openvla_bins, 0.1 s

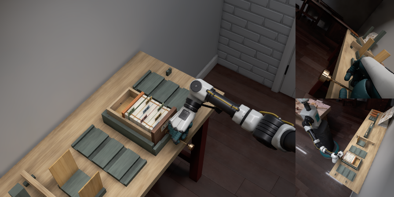R 126 172 1411, -14 81 57, -62 37 -69, 8, tips 18 30 107, 18 64 108, 6 43 74, -10 40 66, -22 40 58. Base. Camera 2123, -6 -63 -78

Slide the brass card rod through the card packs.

128 128 128 128 128 128 25 128 127 130 127 129 130 128 128 128 128 128 128 129 127 129 128 128 128
